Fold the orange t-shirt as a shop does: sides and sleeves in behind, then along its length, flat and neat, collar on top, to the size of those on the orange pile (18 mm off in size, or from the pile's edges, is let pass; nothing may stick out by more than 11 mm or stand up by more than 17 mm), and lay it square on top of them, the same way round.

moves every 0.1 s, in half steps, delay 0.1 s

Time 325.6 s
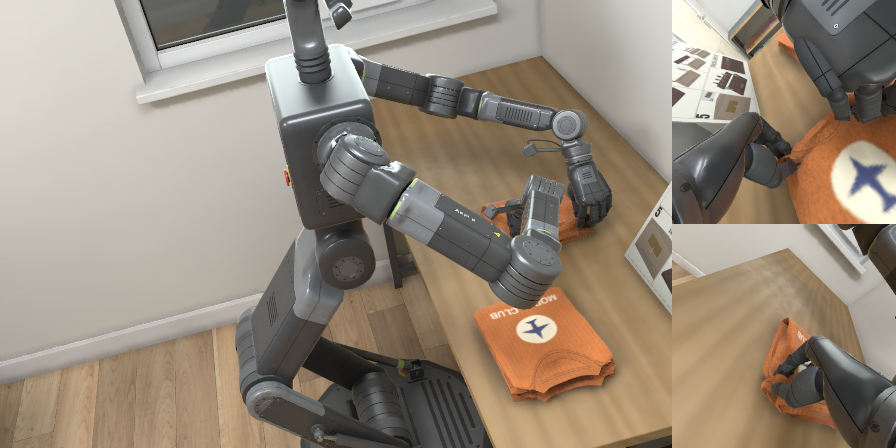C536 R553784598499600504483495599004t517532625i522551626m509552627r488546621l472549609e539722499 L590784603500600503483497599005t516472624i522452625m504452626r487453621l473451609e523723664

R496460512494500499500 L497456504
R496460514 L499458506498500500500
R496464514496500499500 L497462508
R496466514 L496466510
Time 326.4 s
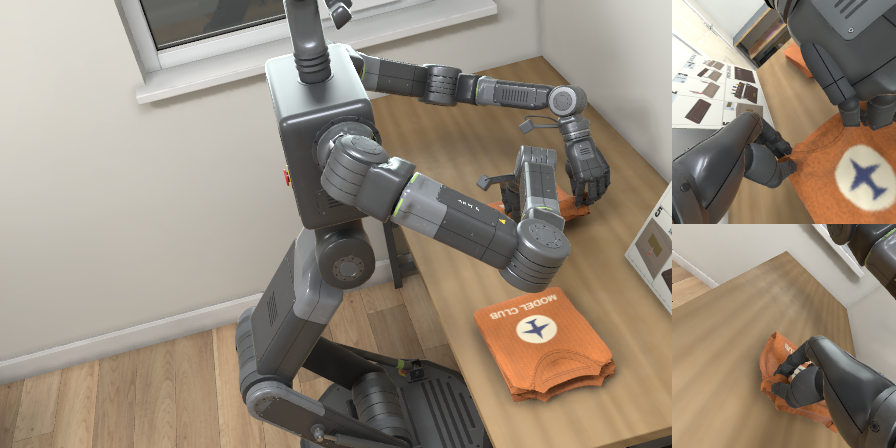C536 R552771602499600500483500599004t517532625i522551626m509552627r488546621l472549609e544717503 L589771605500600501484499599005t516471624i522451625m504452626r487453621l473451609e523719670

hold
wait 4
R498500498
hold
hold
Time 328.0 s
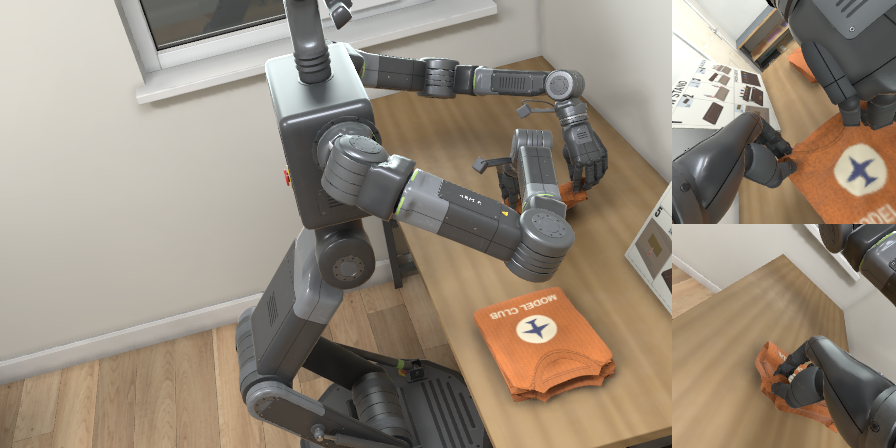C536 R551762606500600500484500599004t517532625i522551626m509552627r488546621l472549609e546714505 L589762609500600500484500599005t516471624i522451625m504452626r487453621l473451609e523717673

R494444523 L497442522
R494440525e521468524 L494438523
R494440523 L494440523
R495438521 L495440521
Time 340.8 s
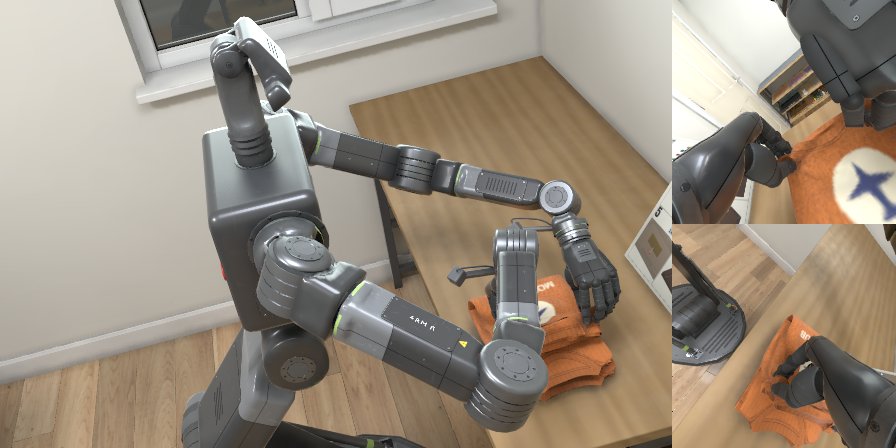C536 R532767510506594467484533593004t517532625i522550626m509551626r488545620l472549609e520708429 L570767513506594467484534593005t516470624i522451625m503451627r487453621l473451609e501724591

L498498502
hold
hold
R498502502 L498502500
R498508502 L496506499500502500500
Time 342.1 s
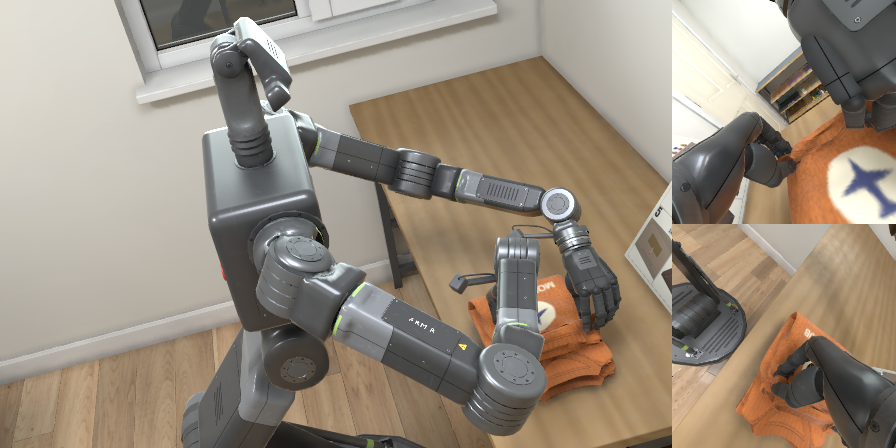C536 R532771510505595468484533593004t517532625i522550626m509551626r488545620l472549609e518710429 L570771512505594468484533593005t516470624i522451625m503451627r487453621l473451609e500725589

R499508496510502500500 L498508498510500502500
R499508494518500501500 L499508496518500501500
R497508491526500504500 L499506492526500502500
R499506492532500505500 L500504490532500505500
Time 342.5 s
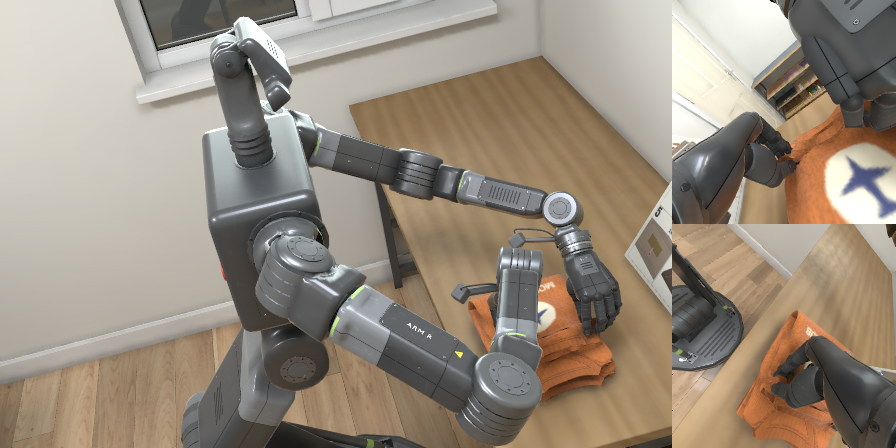C536 R532774509505597475484526595004t517532625i522550626m509551626r488544620l472549609e516711425 L570774512504596474484526595005t516470624i522451625m503451627r487453621l473451609e502724587

R499504492532500505500 L499504494534500505500e527458470
R499504492530500505500 L501502496530500503500e527454472
R499502496522500504500 L500502498522500502500
hold
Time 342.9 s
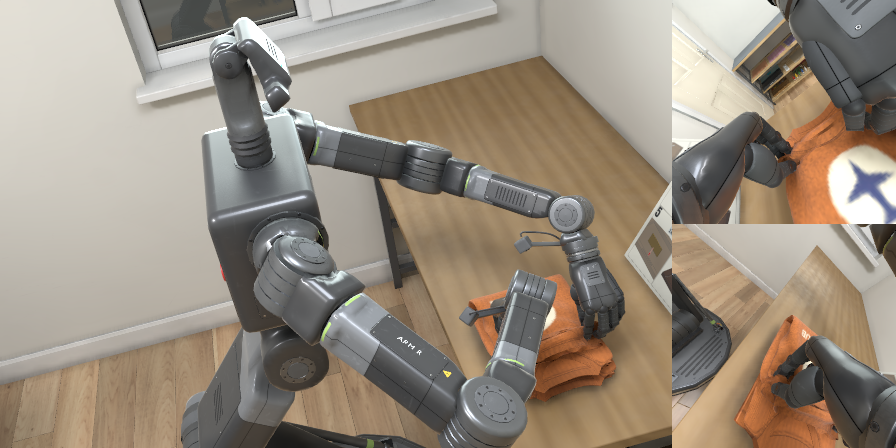C536 R532775508501600495483505599004t517532625i522551626m509551626r488544620l472549609e509713417 L570775511501600495484505599004t516470624i522451625m503451626r487453621l473451609e507716582

R498502502
hold
L497498504500500500500
hold
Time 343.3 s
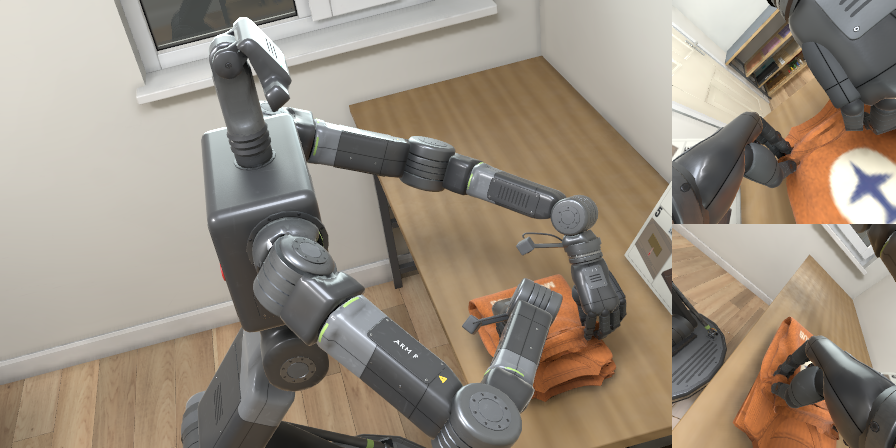C536 R533775508501600500484500599004t517532625i522551626m509551627r488545620l472549609e508713416 L570775511500600500484500599004t516471624i522451625m503451626r487453621l473451609e508714580

L498500502
hold
hold
hold
hold
hold
R496500501
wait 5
L500500502
hold
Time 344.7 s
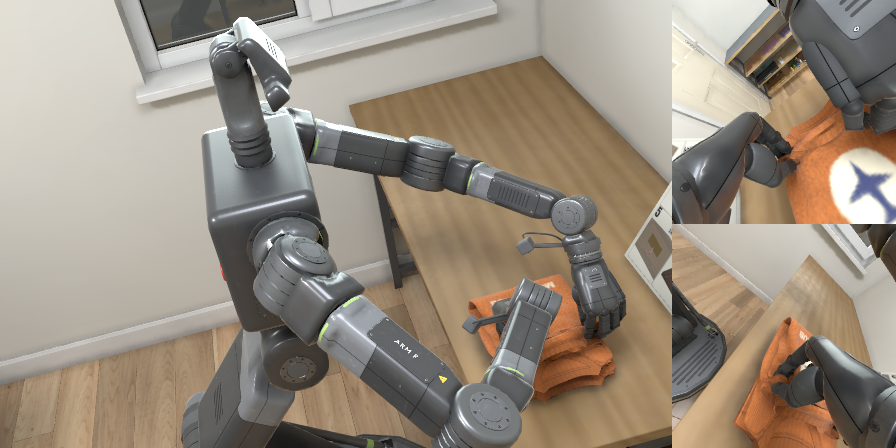C536 R533775508501600500484500599004t517532625i522551626m509551627r488545620l472549609e508713416 L570775511500600500483500599004t516471624i522451625m504451626r487453621l473451609e508714580

hold
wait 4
R498500498502500502500t502532487i497486494m496492495r499504500l499504500 L498500502502500500500t502470488i498513493m501506495r500495501l499496501
R499500496504500503500t499511496i499503499m496505498r499511501l498510501 Lt500488496i499494500m500491499r499486502l498486501
R499500492504500501500t499495499i500514500m497516498r499521502l499522501 L498500500504502501500t499503500i500483500m500484500r498477502l499479501
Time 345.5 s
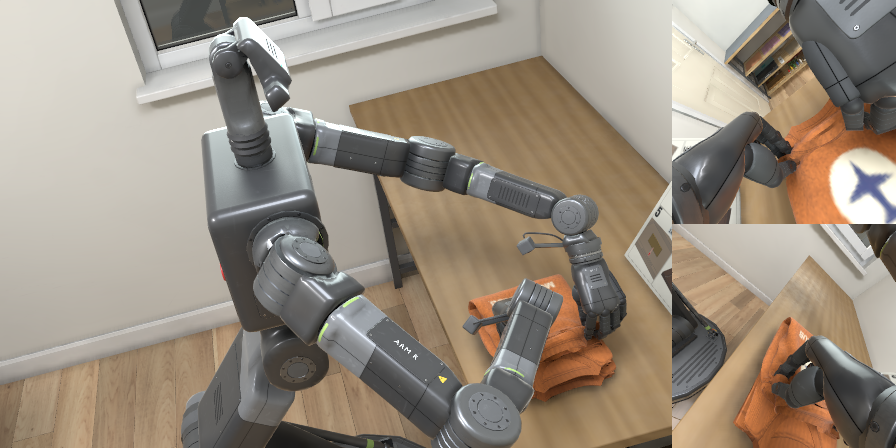C536 R533775508500600501484499599005t516533625i519553626m506553627r488547620l472551609e507713416 L570775511499600501483499599005t516470624i521450625m504449626r487450622l472448609e508714580

R499500492504500501500t499490500i502516499m499515499r500516501l501517500 Lt500507501i500482500m501482500r500484499l500486500
R499500494504500501500t499489500i501515498m499513499r501512499l502509499 L498498498504500501500t499510501i500485499m501486499r501490499l501493499
R499500494504500501500t500491500i500507499m500505500r501508499l501504499 L498498500t500507500i500493499m500494499r502497499l501496499
R499498494504500501500t500498500i500501500m500501500r500505500 L498496498504500501500t500505500i500499500m500499500
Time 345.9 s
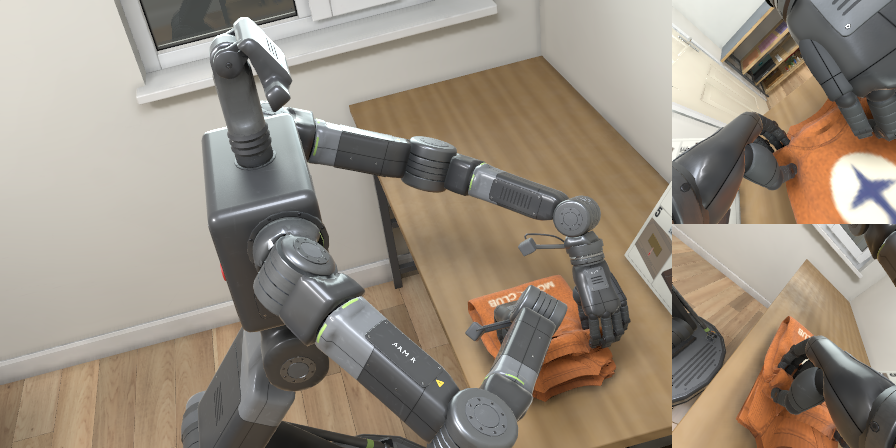C536 R533775506499600504483496599031t515524624i521570625m504570625r488567621l472570610e506713414 L570775510499600503484496599031t515476624i521430625m504429625r487431622l472431609e508713578

R499498492504500501500t500501500r499502501 L498496500504500499500m500502500
R499498492504500501500t500507500i500501500r499497501l500497500 L498498498504500499500t500495500i500499500m500500499r500503500l500502500
R499500494504500501500t501512498i500498499m500499499r500496500 L498500498504500501500t501486498i500502499m500501499
R499500496504500501500t501516496i500495499m500497499 L498498498504500501500t501480496i500506499m500502500r500502500
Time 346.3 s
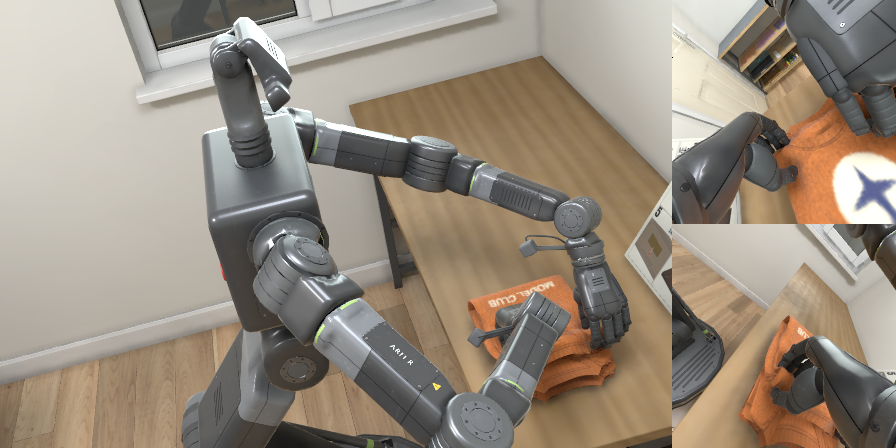C536 R533775504499600507483493598029t515526624i521571625m504570625r487569622l472570609e504713413 L570775510499600506484494598031t515476624i521429625m504430624r488432622l472430609e509712577

R498502498504500501500t501510497r500498500l500498500 L498498498504500501500t501484496i500507499m500503500
Rt500503500i500498500r500498500 Lt500492498m500503500r500502500l501502500
Rt500498501r500497500l500498500 Lt500500501i500501500r500503500l501503500
Rt500497502i500501501m500500501 Lt500503501r500503500l500503500
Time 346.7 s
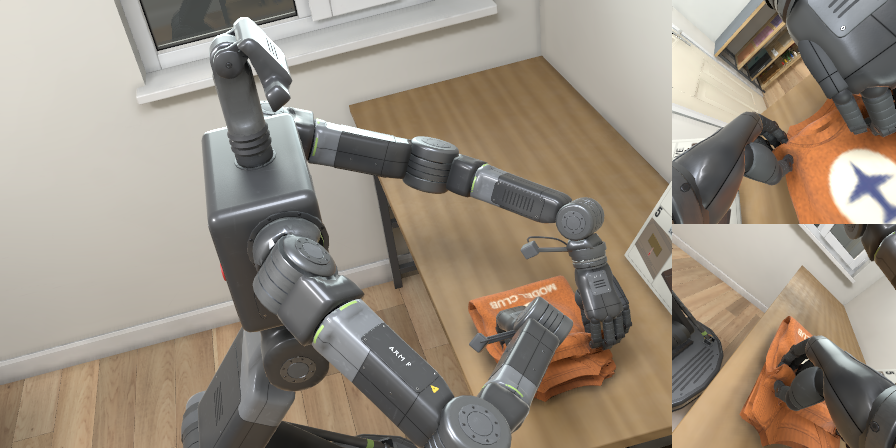C536 R533776504498600509483491598016t516536622i521567624m504567624r487567622l472568610e503713412 L570775510498600508484491598012t516461621i521434624m504433625r488434622l472432609e509711575

Rt500497501 Lt500503501r500502500l500502500
Rt499497501r500498500l501499500 Lt499503501i500499500r500502500l500502500
Rm500499500r500497500l501498500 Lt499503501
Lt500503501i500499501m500500501
Lt500503501i500499501
hold
Rt500499500 Lr500501500l500501500
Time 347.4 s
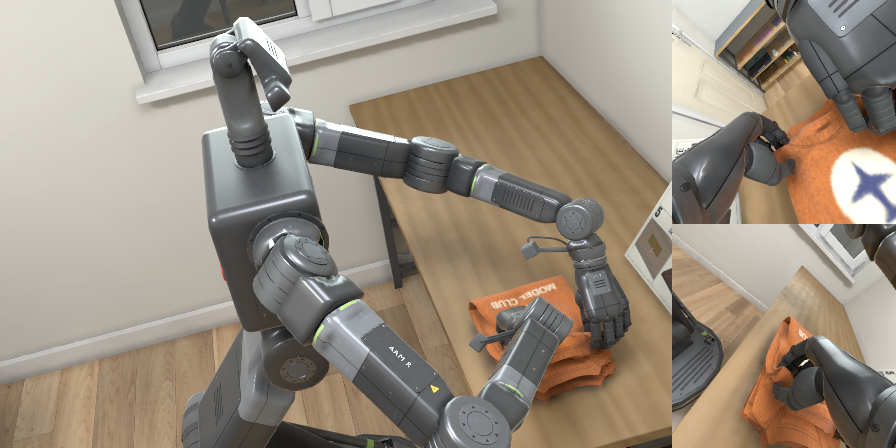C536 R533776504498600509483491598022t515531624i521568625m504567625r487563622l473565610e503713412 L570775510498600508484491598020t515468624i521432625m504433625r488438622l473436609e509711575

Li500501500m500501500
R498502500504500499500 L498502502504500501500
R498504500506500499500 L498506502508500501500
R498506498508500501500 L498508500510500502500
R498504500510500502500i500501500 L498506502510500502500r500501500
L498504502
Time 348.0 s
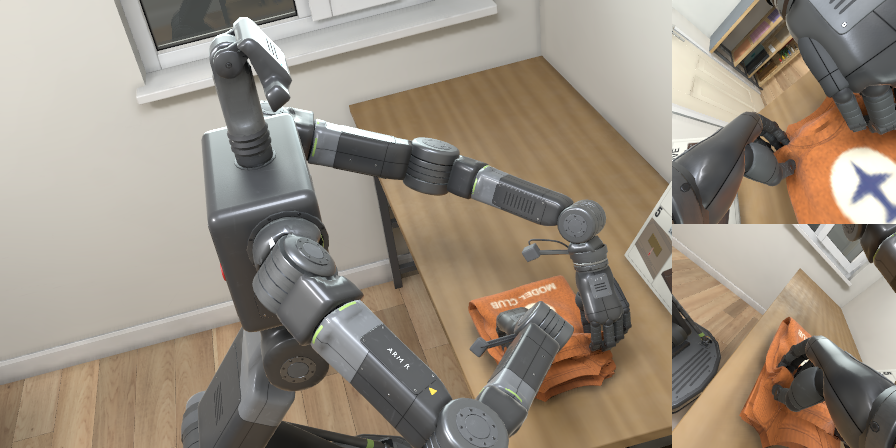C536 R533776504498599512483487598022t515530624i521568625m504567625r487563622l473565610e502714411 L570776509497599512484487598019t515468624i521433625m504434625r488438622l472436609e509710572

hold
L497500504
R498502502
hold
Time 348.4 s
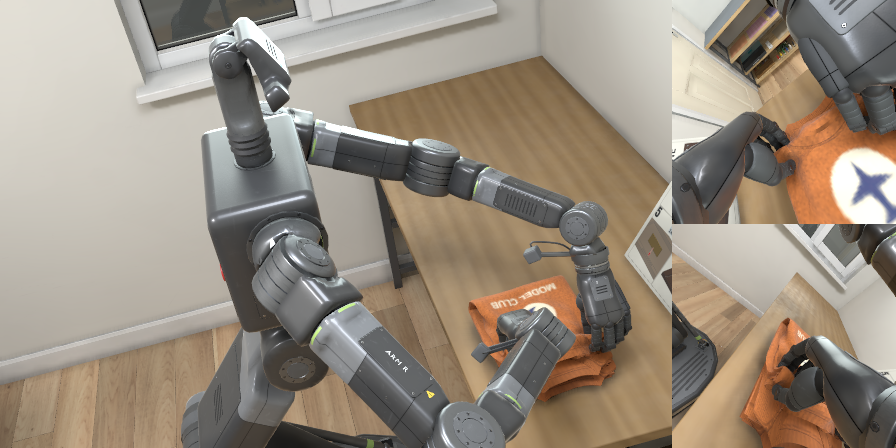C536 R533777504498599516484484597023t515530624i521568625m504567625r487563622l473565610e501714411 L570777509497599515484485598019t515468624i521434625m504434625r488439622l472436609e509710570

hold
hold
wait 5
R498502502505502497500
R496502501510502489500
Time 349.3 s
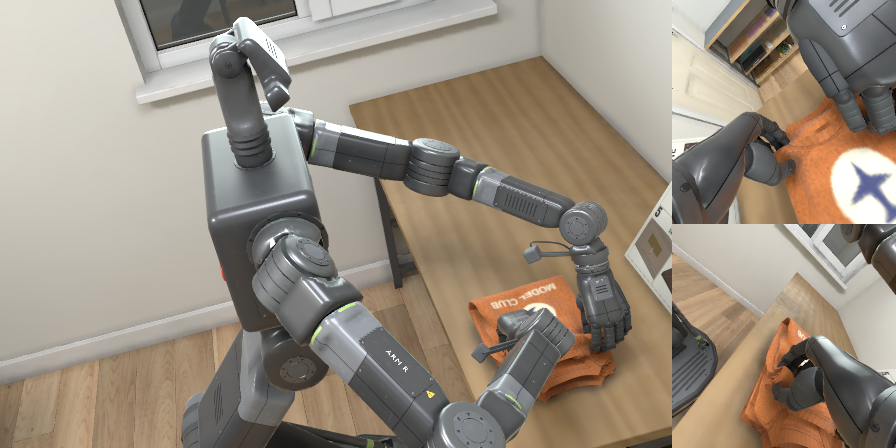C536 R533777504498599516484484597022t515530624i521568625m504567625r487563622l473565610e501714411 L570777509497599515484485598019t515468624i521434625m504434625r488439622l472436609e509710570

R496504499513504484500
R496504499515504482500
R496502501512504488500
hold
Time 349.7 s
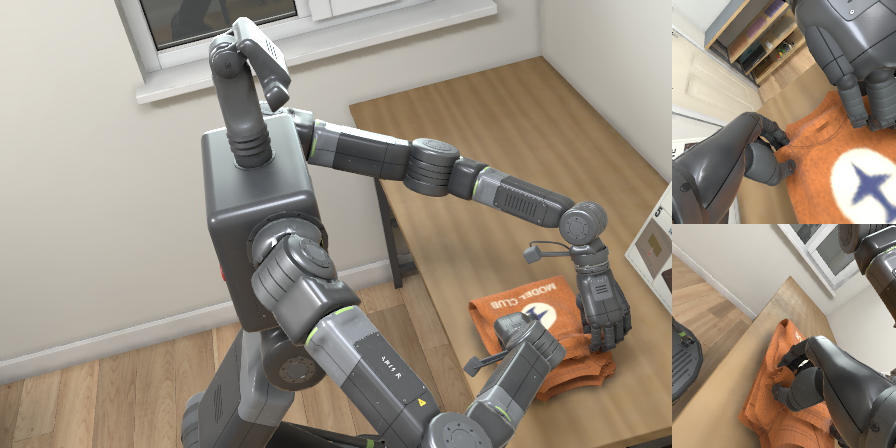C536 R533777504508597525484477596022t516530624i521568625m504567625r487563622l473565610e497715408 L570777509497599515484485598019t515468624i521434625m504434625r488439622l472436609e509710570

R498500502502500498500 L499502504
hold
hold
hold
hold
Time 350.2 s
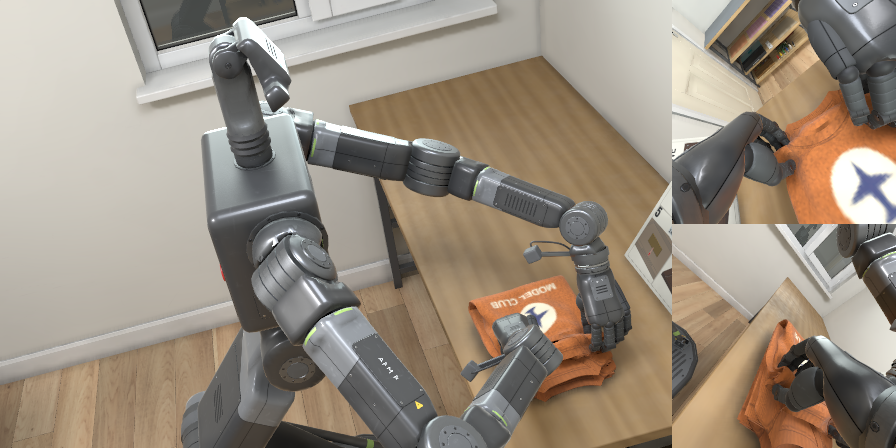C536 R533777504510596526484475596022t515530624i521569625m504567625r487563622l473565610e495715407 L570777509497599515484485598019t515468624i521434625m504434625r488439622l472436609e509710570

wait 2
L498500502i500499500r500499500
R500502500498500500500t500494501i500504500m500505501r500505500l499506501 L498500500t500506500i500495500m500495500r500493500l499494501
R500502498t500486501i500511500m500512500r500511500l499515501 L498502498t500515500i500488500m500487500r500490500l499484501
R501500496496500499500t500481501i500514500m500515500r500515500l500517500 L499502496t500520500i500484500m500485500r500485500l499482501
R499500496t500481500m500511500l501514499 L499502494t500517500i500485500m500486500r500484500l501486499
R499502496t500483500m500506500r500510499 L499502494t500512500i500487500m500489500l501492499
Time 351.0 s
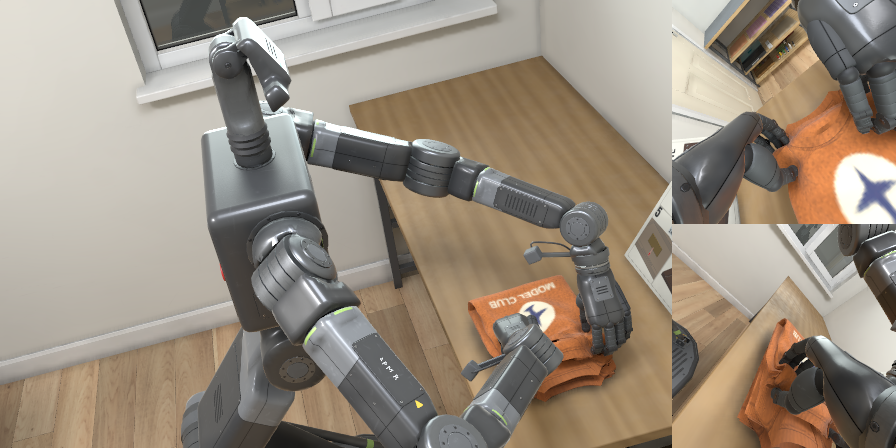C536 R533777503510596525484477596041t515522624i521578625m504578625r487574622l472579611e495715406 L570777509497599515484485598041t515481624i521426625m504424625r488428622l471422611e509710569

R499502496498500500500t501487499l500503499 L499502494t500504500i500489500m500491500r500494500
R499502494t501490500 L499502494t499500500
R499502496498500500500 L499502494t500498500i500493500
R499502494498500500500 L499502494t500499500i500495501
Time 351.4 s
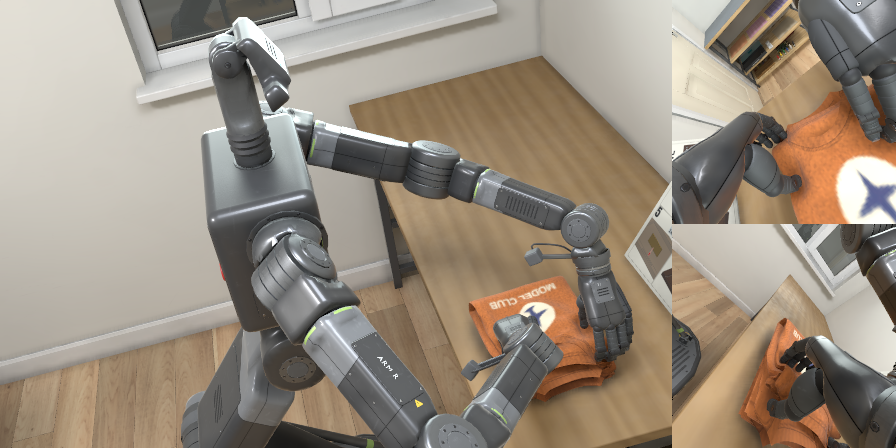C536 R533777502510597524484478596060t515508624i521583625m504583625r487583621l473585609e495714406 L571777508497599515484485598060t515491624i521416625m504415625r488417622l472414609e509709567

R501502494498500500500 L499502494m500497501
R501502494498500500500t501497500 L499502494
R501502496498500500500 L499502494i500497500m499498501
R499502496498500500500t501498500 Lt500495500i500500499m500499500r500503500l500504500
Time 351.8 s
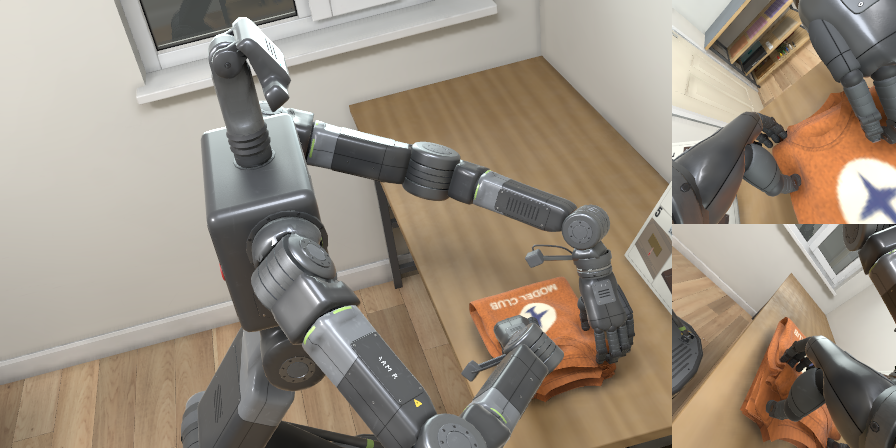C536 R534777501511597522484480597061t515507624i521583625m504583625r487584621l472586609e495714406 L571777507497599515484485598060t515490624i521415626m504414625r488417622l472414609e509709565

Rt501499500 Lt501490500i500504500m500502500
Lt501486499i500506500m500503500r500503500l500504500
Rt501499500 Lt500491499m500503500r500503500l500503500
Rt501499500 Li500505499m500503500r500505500l500504500
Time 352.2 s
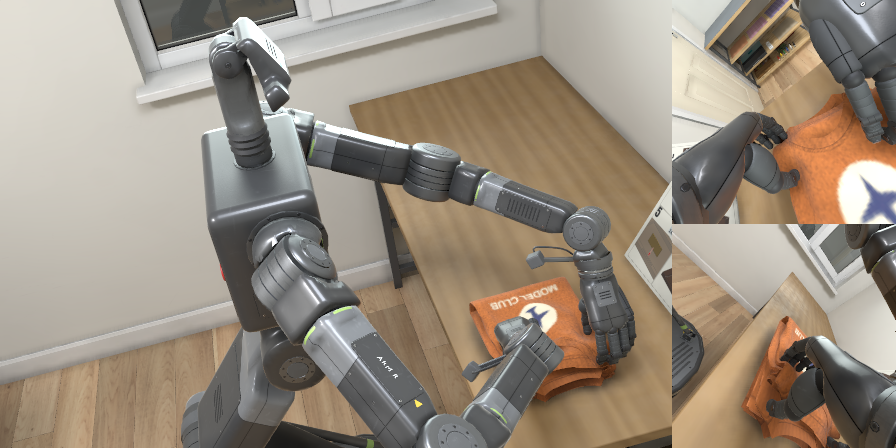C536 R534777501511597521484481597060t515508624i521583625m504583625r487584621l472586609e495713406 L571777506497599515484485598048t516481624i521418625m504417625r488419622l472418610e509709564

Rt501499501 Lt499500500i500504500m500503500r500505500l500505500
Rt501500501 Lt500501500r500504500
Lm500502500r500503500l500503500
Rt501500500 Lt500502501i500501500
